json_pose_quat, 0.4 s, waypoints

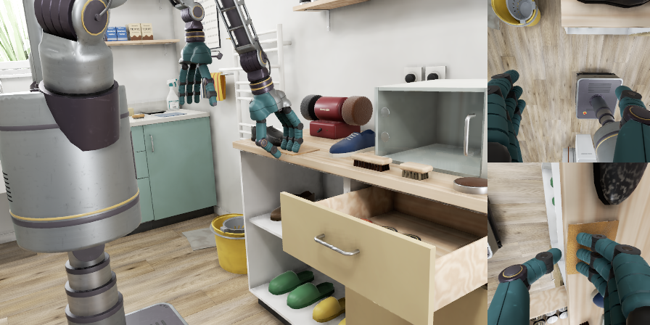R 747 1 212, 31 0 -95, 95 -3 31, 31, tips 0 -30 232, 37 28 235, 0 29 235, -37 29 235. L 598 373 401, 0 0 -100, 0 -100 0, 202, tips 0 120 232, 37 -117 234, 0 -117 234, -37 -117 234. Camera -161 -1267 523, 49 84 -22, 86 -51 -7
{"right": {"position": [0.747, 0.001, 0.212], "rotation": [0.108, 0.707, 0.689, 0.114], "gripper": 0.031, "thumb": [0.000, -0.030, 0.232], "index": [0.037, 0.028, 0.235], "middle": [0.000, 0.029, 0.235], "ring": [-0.037, 0.029, 0.235]}, "left": {"position": [0.598, 0.373, 0.401], "rotation": [0.000, 1.000, 0.000, -0.002], "gripper": 0.202, "thumb": [0.000, 0.120, 0.232], "index": [0.037, -0.117, 0.234], "middle": [0.000, -0.117, 0.234], "ring": [-0.037, -0.117, 0.234]}}

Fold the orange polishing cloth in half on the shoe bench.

{"right": {"position": [0.729, 0.001, 0.202], "rotation": [0.198, 0.681, 0.675, 0.201], "gripper": 0.029, "middle": [0.000, 0.026, 0.235], "ring": [-0.037, 0.027, 0.234]}, "left": {"rotation": [0.000, 1.000, 0.000, 0.000]}}
